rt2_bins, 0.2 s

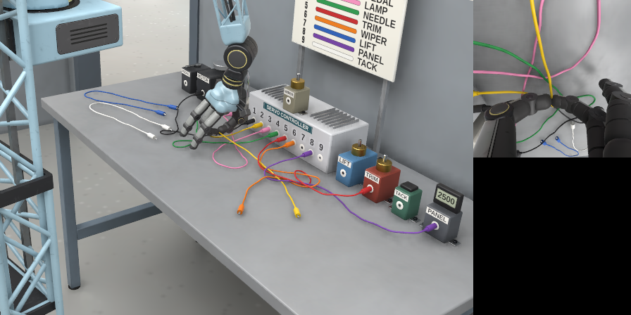R 674 109 38, -3 27 -96, -98 20 8, 0, tips 0 -13 158, 30 95 176, 0 7 161, -30 97 176. Camera -595 -1159 866, 65 61 -45, 70 -72 4

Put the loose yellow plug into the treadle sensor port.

0 135 151 128 128 127 100 255 128 128 128 128 128 128 128 128 128 128 128 128
